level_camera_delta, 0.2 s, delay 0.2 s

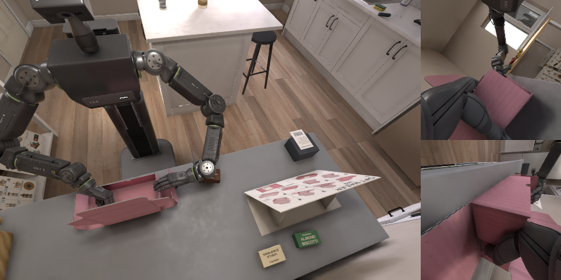R -380 845 181, 9 62 -78, 98 9 18, 0, tips 14 36 101, 18 48 104, 3 48 104, -10 46 101, -23 49 92. L -142 808 279, -58 75 -31, 77 63 10, 81, tips 12 12 103, 18 -89 104, 3 -90 105, -11 -90 102, -23 -85 87. Base. Camera 1689, 6 84 55, 100 -7 0

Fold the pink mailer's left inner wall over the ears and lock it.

R498506498496500499500t501510496i500494498m500499500r501499500l500501500 L470472490500500500500t501498501i500501501m500500500r500500500l499498498 B500500500
